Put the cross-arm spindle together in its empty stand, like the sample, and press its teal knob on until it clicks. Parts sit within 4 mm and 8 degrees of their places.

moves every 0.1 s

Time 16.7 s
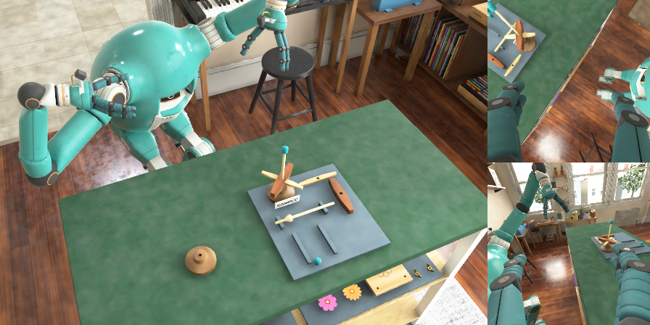C548 R420692494593520529529507404126t500425646i512574647m488574647e347753475 L516695539480592466419504559126t500575645i512426647m488426647e538687618

hold
R500498500 L500498500
R499494501e504495498 L499493501e502501494
R499488501e506490498 L499487501e503498491
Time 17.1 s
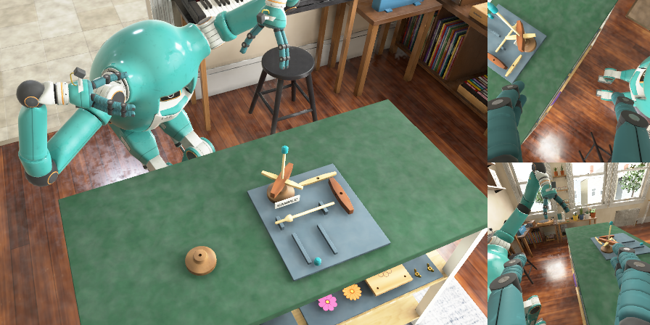C548 R420690494593520529529507404126t500425646i512574647m488574647e348752474 L516693539480592465419504559126t500575645i512426647m488426647e538687617

R500483501e505484499 L500483500e501492493
R500478501e504479499 L500478500e499487493
R499473500e504475498 L499474500500500499500e497484491
R500473500e503474499 L499473500e496482493
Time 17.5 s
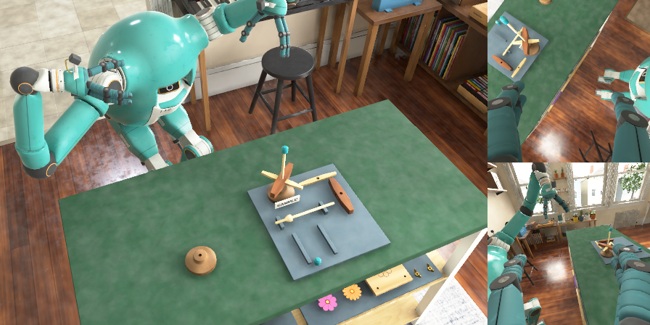C548 R420679495593520529529507404126t500425646i512574647m488574647e350743474 L515682539481592465419505559126t500575645i512426647m488426647e537681613

R500476500499500499500e502477499 L500475500e497482495
R500478500e501479500 L500478500e497482497
R500479500e501479500 L500479500e497483498
R500481500e501481500 L500481500e498484498
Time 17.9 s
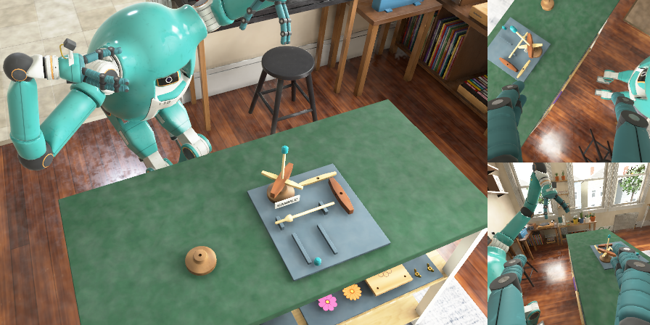C548 R420670495594519529529505404126t500425646i512574647m488574647e351733473 L515672539481592465419505559126t500575645i512426647m488426647e536673611

R500480500e502481500 L500480500e498483498
R500479500e502479500 L500479500e497481499
R500479500e501479500 L500479500499500500500e497481500
R500481500e501482501 L500481500e498483500
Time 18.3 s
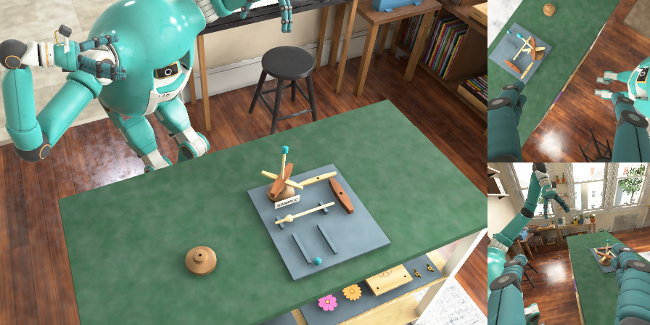C548 R420660495594519529529505404126t500425646i512574647m488574647e351724474 L515663540481592465419505559126t500575645i512426647m488426647e535665611

R500479500e501479501 L499479500e496481498
R500481500e501481501 L499480500e496481499
R500482500e501482501 L500482500e497482500
R500482500e501482502 L501482500e497482500
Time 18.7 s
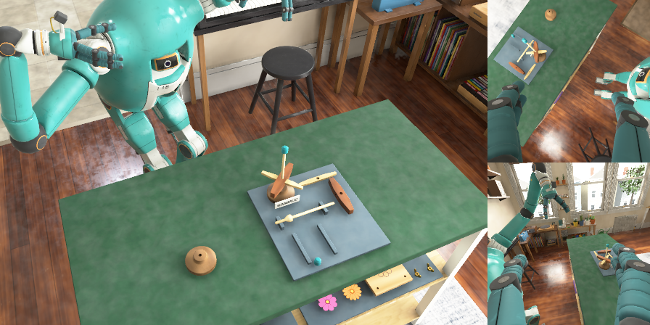C548 R420652495594519529529505404126t500425646i512574647m488574647e352715474 L515654540481591465419505559126t500575645i512426647m488426647e533657610

R500482500e502482502 L501482500e496481500
R501485500e502485503 L501486499e497484501
R501490499500500501500e502490504 L501492499501500500500e498488501
R502497498501500501500 L501498499501500501500e500496501
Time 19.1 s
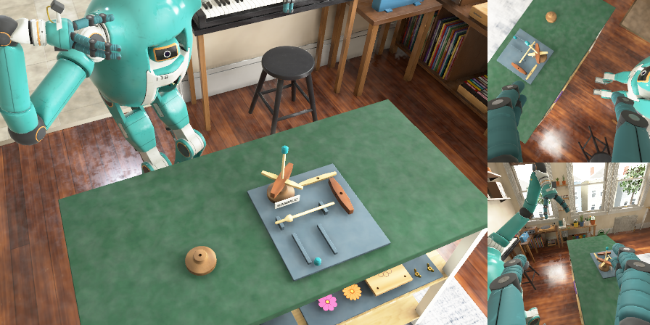C548 R420646494593520529529506404126t500425646i512574647m488574647e353709475 L516648539480592465419505559126t500575645i512426647m488426647e532650611

L502502498e501503499
R501501499 L501502499
hold
R499499501
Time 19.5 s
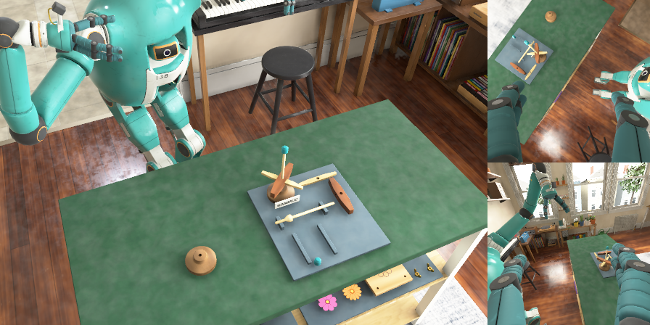C548 R421647494593520530529507404126t500425646i512574647m488574647e353709476 L516650539480592466419504559126t500575645i512426647m488426647e532651610

hold
B505500502
B517501506
B532503510
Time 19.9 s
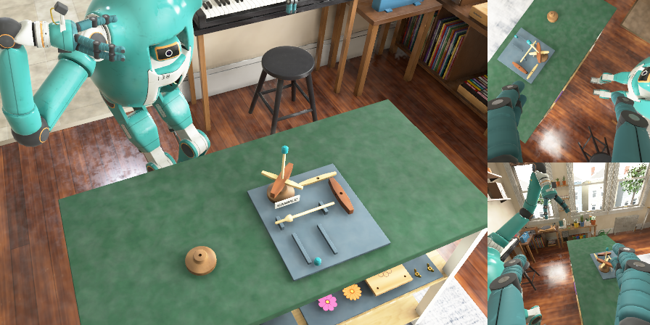C548 R424646492593519530530506405126t500425646i512574647m488574647e356709473 L519649538481592465418505558126t500575645i512426647m488426647e534650609

B544505514
B553506517
B557506519
B557505519
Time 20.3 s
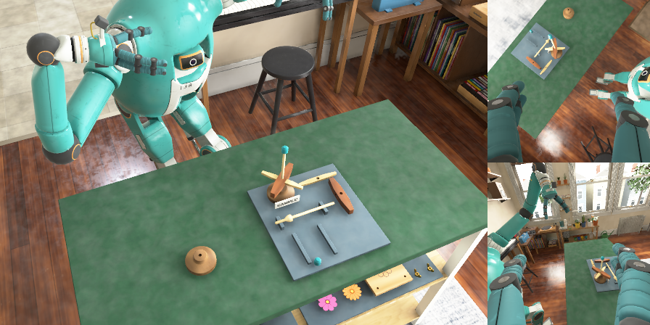C548 R451647478591520535535507407126t500425646i512574647m488574647e381709458 L543649529482592464415504553126t500575645i512426647m488426647e552650603

B552505517
B543504514
B530503510
B516501506
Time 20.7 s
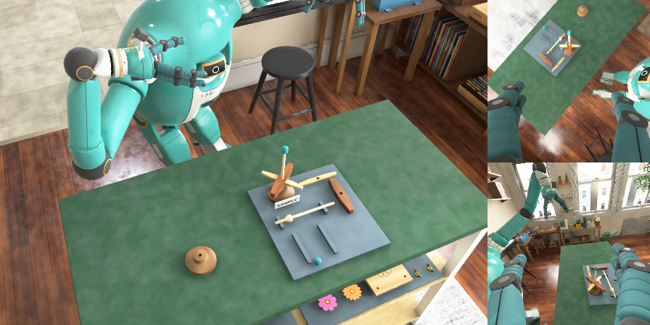C548 R471647469590520539539507408126t500425646i512574647m488574647e403709445 L561650524483592464413504550126t500575645i512426647m488426647e568650597

hold
hold
hold
hold
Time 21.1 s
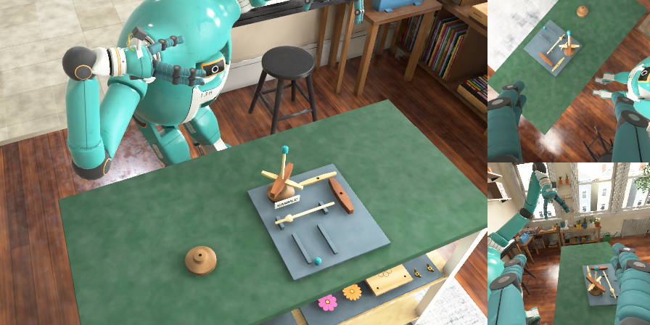C548 R469647470590520539539507408126t500425646i512574647m488574647e404709444 L559649525484592463413504550126t500575645i512426647m488426647e568650597

hold
hold
hold
hold
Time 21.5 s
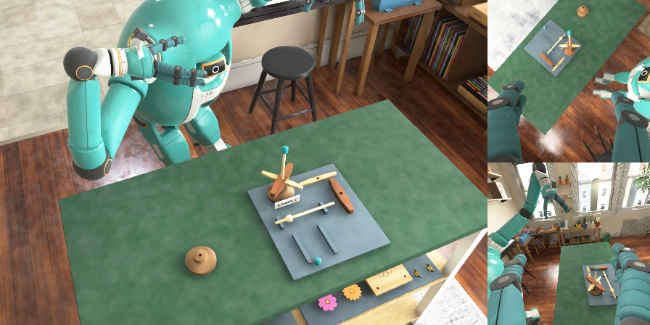C548 R470647470590520539539507408126t500425646i512574647m488574647e404709444 L560649524483592464413504550126t500575645i512426647m488426647e568650597

hold
hold
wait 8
R502505499499501503500t500504500i500496500m500496500 L500502499499497499500t500496500i500504500m500504500
R505510498497503506500t500512500i500488500m500488500 L500505498499493498500t500488500i500512500m500512500e501497509
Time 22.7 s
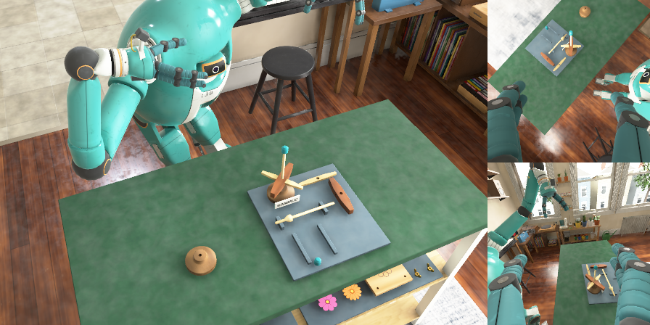C548 R470648469590523538537507407126t500428646i512571647m488571647e404709444 L560650524486592462412505547126t500572646i512429647m488429647e569651597

R508514497495504509500 L500508497499489497500t500488500i500512500m500512500e501496514
R509518496494505511500t500510499i500490499m500490499 L499509496498487496500t500490500i500511500m500511500e500493516
R510521495493506513500t500507499i500489499m500489499 L499510495497486496500t500493500i500511500m500511500e500494517
R510522495493506513500t500506500i500489500m500489500 L500511495496486496500t500495500i500511500m500511500e501498513
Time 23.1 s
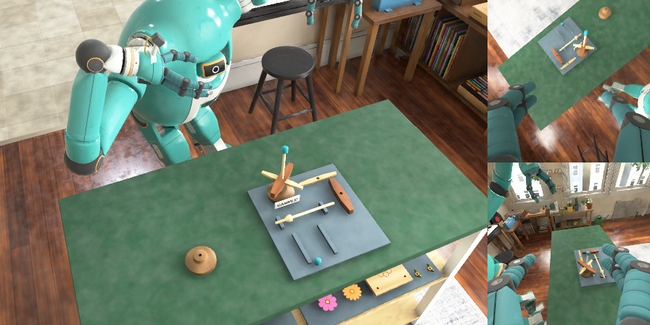C548 R475657467587542528529503404097t500441645i512555646m488555646e400704444 L560654522499591458405512528098t500559646i512444647m488444647e569648604

R511522494493506513500t500506500i500488500m500488500 L501511495496486497500t500495500i500511500m500511500
R512523494493506513500t500506500i500487500m500487500 L500511495496486498500t500494499i500511498m500511498
R513524494492506512500t500508500i500488500m500488500 L500512495496486498500t500492499i500511493m500511493
R513526494492506512500t500508500i500488500m500488500 L500513494496486498500t500492500i500512488m500512488
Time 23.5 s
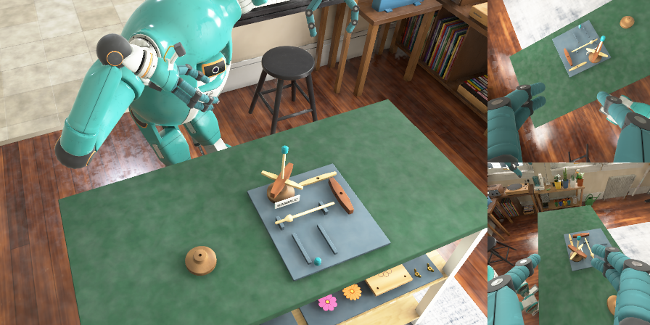C548 R480668464579560514520497402075t500449645i512541646m488541646e397698444 L561660520512588454402516506075t500551645i512459643m488459643e569649607

R515528493492506512500t500509500i500488500m500488500 L500513494495485499500t500491498i500512486m500512486
R517529492492505512500t500509500i500488500m500488500 L500514494495485500500t500491494i500511490m500511490
R519532491492505512500t500509500i500488500m500488500 L500515493495486500500t500491491i500510495m500510495
R521535490492505511500t500511500i500488500m500488500 L500515493495487501500t500490488i500503499m500503499
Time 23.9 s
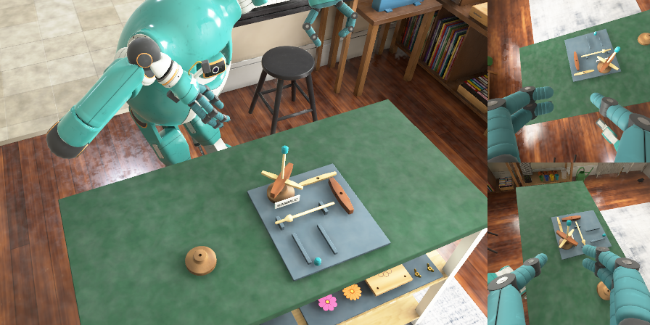C548 R488682460567575500513488402050t500460646i512527647m488527647e395689445 L561666516523584451403516483049t500539638i512473631m488473631e570650608

R522536490493504509500t500512500i500495500m500495500 L500516493494487502500t500489490i500504500m500504500
R524534489493503507500t500512500i500495500m500495500 L500517493494486503500t500491493
R524532489494501506500t500512500i500497500m500497500e504472501 L500517493495487503500t500493497
R522530489496500504500t500501500i500498500m500498500e516495494 L500517492495488504500t500502503e503509495
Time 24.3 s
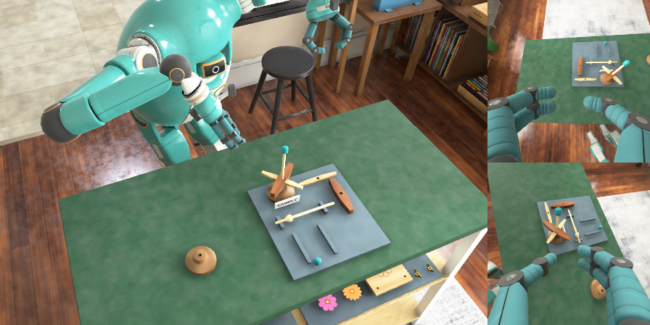C548 R498698455557581490512479403029t500474646i512521647m488521647e395676446 L561673513529581450408510462036t500528629i512476631m488476631e571653607

R525530489498499503500t500501500e526518488 L500518492494489505500t500507503e504512495
R528533488498498503500t500501500 L500521491494488505500t500497499
R530532487499497503500t500507499i500496499m500496499 L500522491495488506500t500493496i500502499m500502499
R530530487500496502500t500501500i500499500m500499500 L500522491495488507500t500498498i500499500m500499500
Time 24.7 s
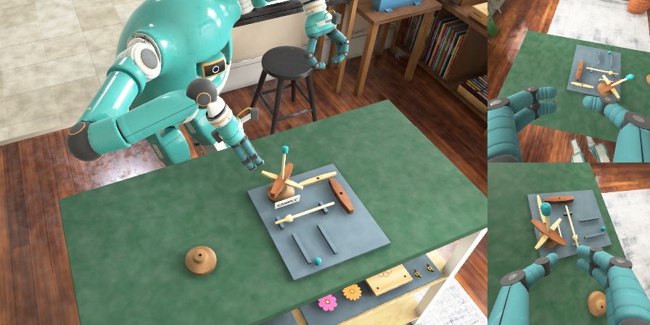C548 R511712449554584491516479404025t500477645i512519646m488519646e408686441 L561682509532580449416498446034t500527629i512476630m488476630e573658604

R531529486501496503500t500501500 L501524491494489508500t500498499i500499500m500499500
R532528485502495504500t500505499i500497499m500497499 L501526490494489508500i500499500m500499500
R534527486503494506500t500501500i500501500m500501500 L502529490495489508500t500498500
R534525485504495508500t500504499i500497499m500497499 L502530489495489508500
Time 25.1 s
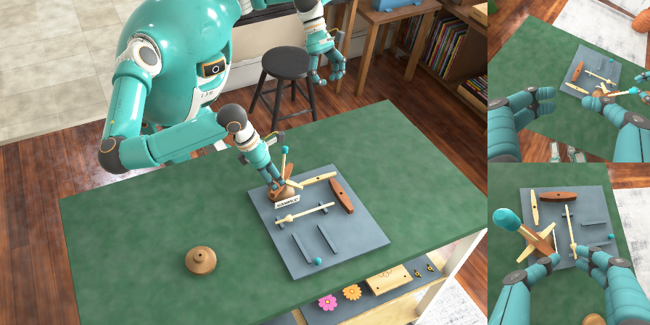C548 R525724443547588499526485405022t500479645i512518646m488518646e425697439 L562694505531579447428483433034t500526629i512475630m488475630e574665602

R535523486504495510500t500500501i500502501m500502501 L503533487494489508500
R535522486504495512500e553501506 L504537486494489508500
R531520488504495513500 L505539486494490507500
R527519491503496514500 L506538485495491505500
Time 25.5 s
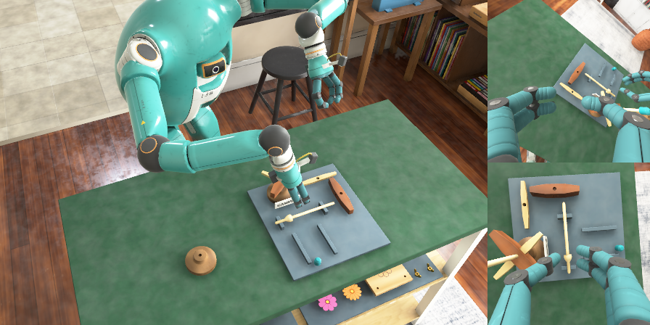C548 R539734438529595508535498406023t500479646i512519647m488519647e448699442 L564711499531578446442470424033t500526629i512475630m488475630e576675599

R520520496503497514500 L505531487496494503500e500517493
R513522499502497515500 L504523491497496501500
R505521502501498515500 L502512495
R498519505501499514500 L500505499
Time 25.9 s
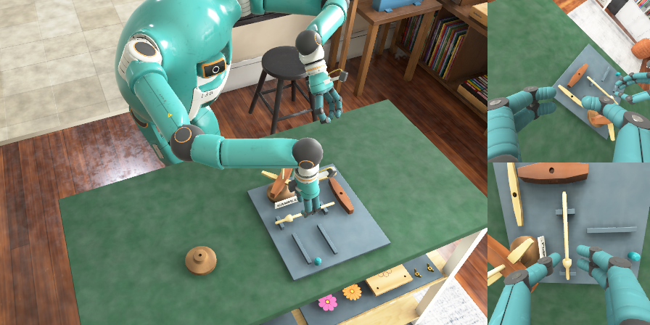C548 R543744438506599513538509408023t500479646i512519647m488519647e467697450 L565719495532577445447466422033t500526629i512475630m488475630e576681596

R495514504501499511500
R496510503501499508500 L500500500
R498505502500500504500
R499503501500500502500
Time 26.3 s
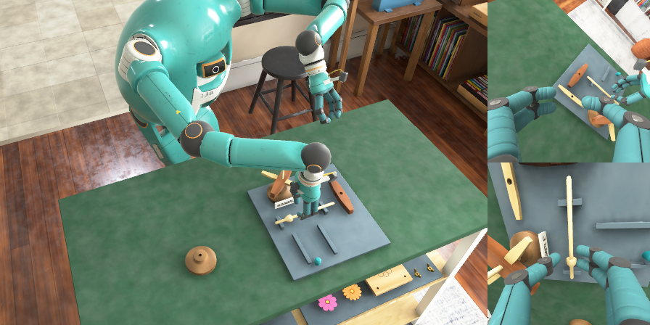C548 R541748439496599514538514408023t500479646i512519647m488519647e473697454 L565719495532577445447466422033t500526629i512475630m488475630e576681596

hold
hold
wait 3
R501508500 Lt500495500i500505500m500505500
R503516500500501500500 Lt500498500i500501500m500501500
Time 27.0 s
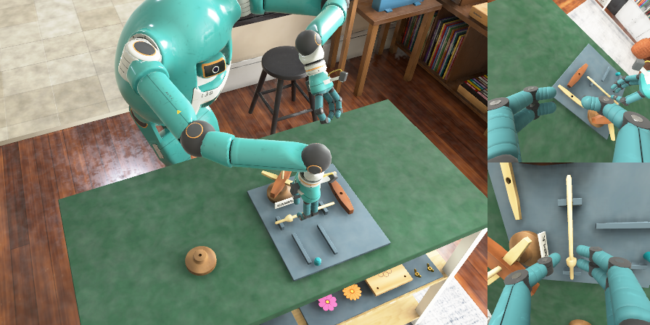C548 R542749439496599514538514409023t500479646i512519647m488519647e473697454 L565719495532577445447466422032t500525629i512476630m488476630e576681596

R502517500 Lt500498500i500503500m500503500
R501513500501501500500 Li500501500m500501500
R500512501 Lt500497499i500503499m500503499
R499511502 Lt500501500i500501500m500501500
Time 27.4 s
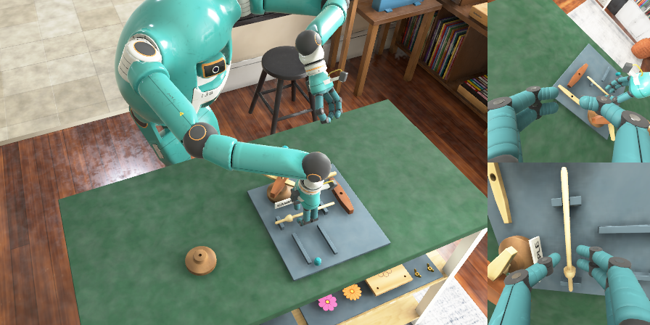C548 R542756440496599515536516408023t500479646i512519647m488519647e474700456 L565719495532577445447466422026t500522629i512479630m488479630e576681596

Lt500498499i500502499m500502499
R500502500 Lt500499501i500500501m500500501
Lt500498500i500501500m500501500
R500500500t500506500i500495500m500495500 Lt500496498i500503499m500503499
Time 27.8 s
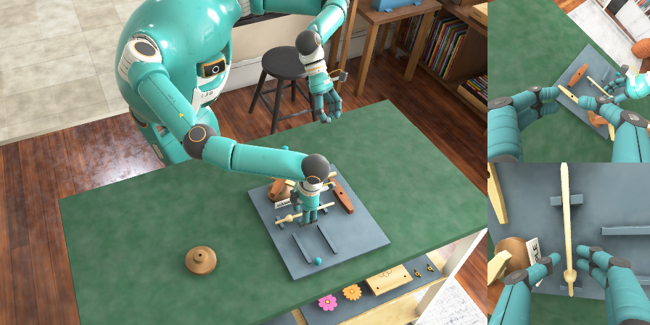C548 R542758440496599515536516408023t500479646i512519647m488519647e474701456 L565719495532577445447466422024t500521629i512480630m488480630e576681596

Lt500500501i500500501m500500501
Rt500506500i500494500m500494500 Lt500501501i500499501m500499501
Rt500506500i500494500m500494500
Rt500506500i500494500m500494500
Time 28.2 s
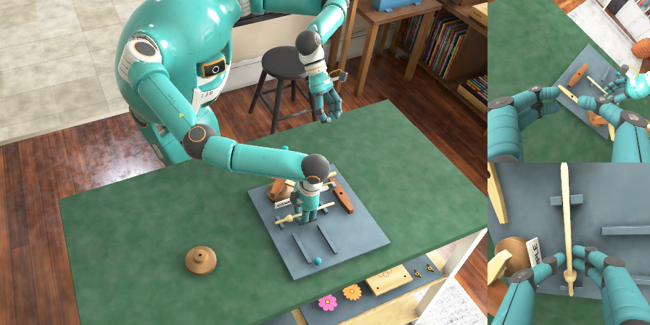C548 R542758440496599515536516408008t500487646i512512647m488512647e474701455 L565719495532577445447466422024t500521630i512480631m488480631e576681596

Rt500506500i500494500m500494500
Rt500501500i500494500m500494500
Rt500505497i500497498m500497498
Rt500509496i500494497m500494497
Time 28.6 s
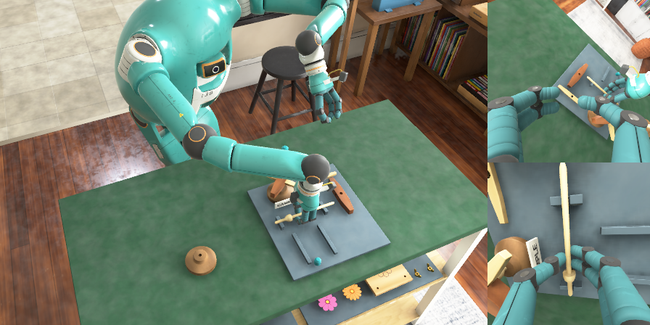C548 R542757440496599515536516408004t500489646i512510647m488510647e474701455 L565719495532577445447466422024t500521630i512480631m488480631e576681596

Rt500513494i500492496m500492496
hold
Ri500491496m500491496
hold
hold
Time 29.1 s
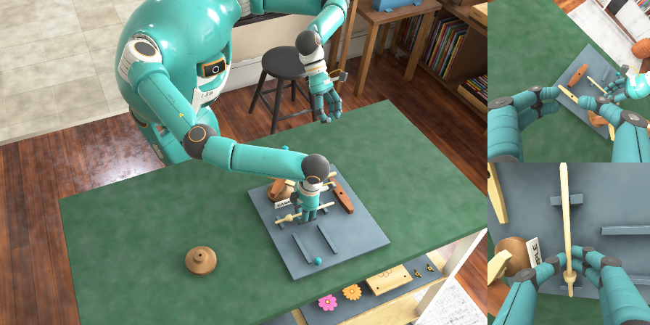C548 R542758440496599515536516408002t500490645i512510647m488510647e474701455 L565719495532577445447466422024t500521630i512480631m488480631e576681596

R500496500
R500491500
R500487500
R500487500
